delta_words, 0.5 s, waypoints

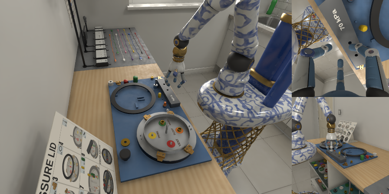R 180 551 781, 0 100 -2, -71 1 70, 50, tips 0 -33 147, 29 17 146, -29 17 146. Base. Camera 639, 2 64 76, 100 -3 0

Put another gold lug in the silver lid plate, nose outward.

R left 5 down 34 away 157 tipaway 1 open 1t500500500i500500500m500500500 B500500500
